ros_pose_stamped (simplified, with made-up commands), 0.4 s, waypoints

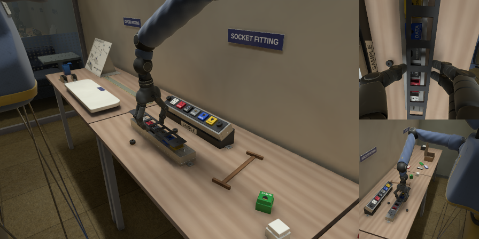R 589 -52 880, 8 -1 -100, -100 5 -8, 56, tips 0 -40 176, 15 39 178, -15 39 178. Base. Camera 92 -992 1396, 51 75 -43, 82 -58 -4
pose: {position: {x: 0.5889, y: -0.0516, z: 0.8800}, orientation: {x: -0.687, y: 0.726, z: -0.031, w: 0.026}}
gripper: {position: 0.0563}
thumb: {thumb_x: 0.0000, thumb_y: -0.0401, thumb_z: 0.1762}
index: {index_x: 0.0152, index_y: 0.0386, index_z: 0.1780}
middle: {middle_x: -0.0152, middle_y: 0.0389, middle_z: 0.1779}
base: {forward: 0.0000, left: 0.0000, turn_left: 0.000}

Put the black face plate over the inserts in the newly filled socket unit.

pose: {position: {x: 0.5893, y: -0.0523, z: 0.8592}, orientation: {x: -0.701, y: 0.713, z: 0.004, w: -0.003}}
gripper: {position: 0.0414}
thumb: {thumb_x: 0.0000, thumb_y: -0.0288, thumb_z: 0.1742}
index: {index_x: 0.0152, index_y: 0.0298, index_z: 0.1771}
middle: {middle_x: -0.0152, middle_y: 0.0308, middle_z: 0.1767}
